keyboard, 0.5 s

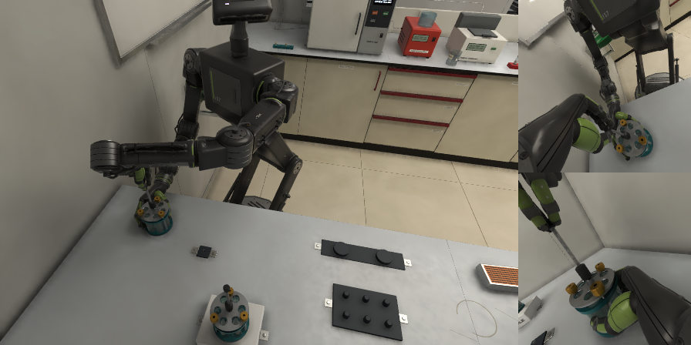R -335 787 600, 44 36 -82, -85 -12 -51, 71, tips 15 11 124, 21 104 125, 4 91 126, -13 94 122, -27 93 108. L -335 619 602, -2 100 0, 5 0 -100, 5, tips 16 -35 124, 24 -54 125, 5 -56 125, -10 -43 56, -22 -42 51. Base. Camera 824, 1 69 73, 100 -1 0

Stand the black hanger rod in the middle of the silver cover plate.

R> x15 L> d1 e35 x5
